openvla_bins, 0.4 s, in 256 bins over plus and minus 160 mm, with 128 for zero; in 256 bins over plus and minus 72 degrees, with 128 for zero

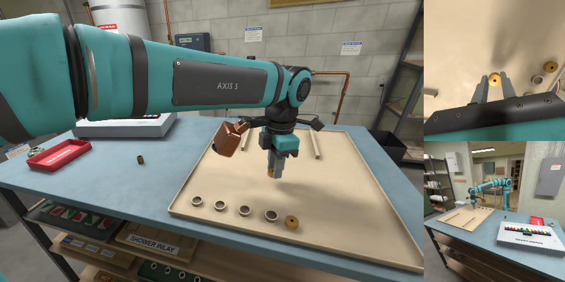R 170 78 522, 6 87 49, 14 47 -87, 27. Base. Camera 1268, -6 -87 -49

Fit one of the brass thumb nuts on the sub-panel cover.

85 75 131 128 125 126 0 128 128 128
